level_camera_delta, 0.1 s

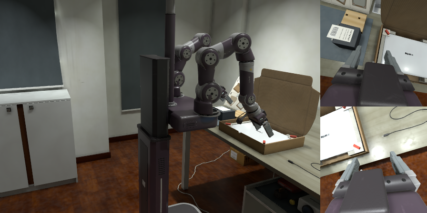R 550 494 1287, 54 83 17, 27 2 -96, 93. L 473 460 1782, 67 66 33, 45 0 -89, 70. Base. Camera 662, 0 27 96, 100 -1 0

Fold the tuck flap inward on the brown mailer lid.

R534469525511513502495 L500500501
